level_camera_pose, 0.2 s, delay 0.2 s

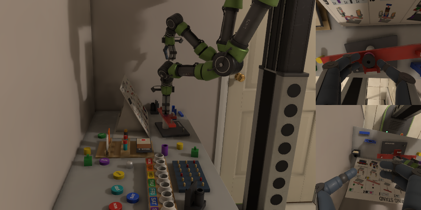R 71 212 1695, 1 100 0, 34 0 -94, 46, tips 0 -32 130, 12 31 131, -12 31 131. L 54 458 1465, 0 100 -8, 6 8 100, 38, tips 0 28 145, 12 -27 146, -12 -27 147. Base. Camera 578, 1 28 96, 100 -2 0
R518553674501600500534500406046t500500500i500500500m500500500 L514614616500600492506508600038t500500500i500500500m500500500 B500500500

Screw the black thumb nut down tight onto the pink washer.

L513615617503600494454507588038t500501500i500501500
